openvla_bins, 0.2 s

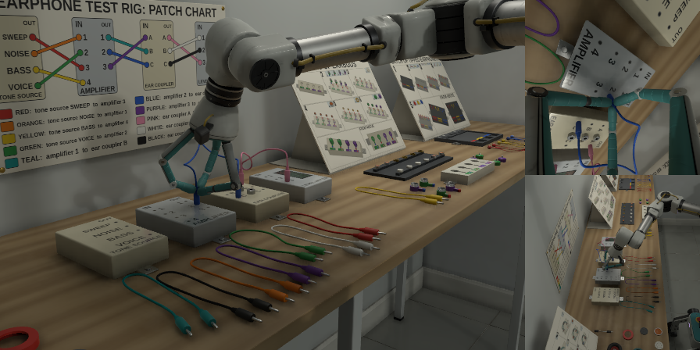R -122 49 947, -28 84 46, -71 -50 49, 5, tips 0 -8 166, 8 4 167, -8 5 167. Base. Camera 318, 0 -97 -25

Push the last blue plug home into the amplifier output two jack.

128 128 128 128 128 128 0 128 129 128 127 127 127 130 127 128 128 128 128
